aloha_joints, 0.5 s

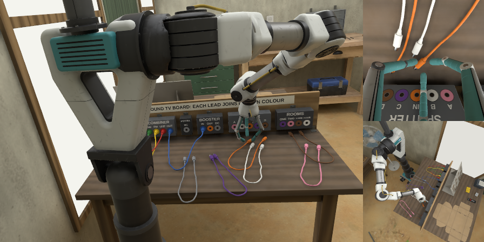R joints 85 49 -123 100 63 -45 -4, 615 -277 28, 26 4 -97, 33 93 13, 32, tips 0 -22 200, 19 11 199, -19 11 200. Torso joints 479. Base. Camera -497 -338 616, 87 29 -40, 27 -96 -11
[1.490, 0.855, -2.149, 1.746, 1.103, -0.792, -0.068, 0.18, 0.000, -0.022, 0.200, 0.019, 0.011, 0.199, -0.019, 0.011, 0.200, 0.479, 0.000, 0.000, 0.000]

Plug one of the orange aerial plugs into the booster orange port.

[1.450, 0.836, -2.146, 1.710, 1.071, -0.775, -0.029, 0.03, 0.000, -0.012, 0.200, 0.013, 0.008, 0.199, -0.011, 0.006, 0.200, 0.479, 0.000, 0.000, 0.000]
